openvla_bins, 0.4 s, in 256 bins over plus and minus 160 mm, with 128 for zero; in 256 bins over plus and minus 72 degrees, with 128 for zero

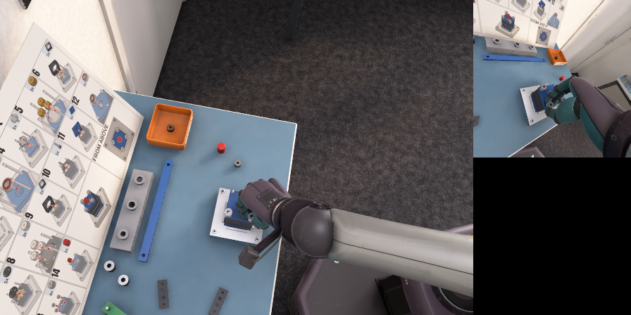R 31 117 852, -6 43 90, -55 -77 33, 7, tips 15 36 124, 24 57 126, 6 58 125, -11 43 56, -22 42 51. Base. Camera 925, 6 -42 -91

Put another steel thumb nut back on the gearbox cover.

127 128 127 123 166 209 0 128 128 128 128 128 128 128 128 128 128 128 128 128 128 128 128 128 128
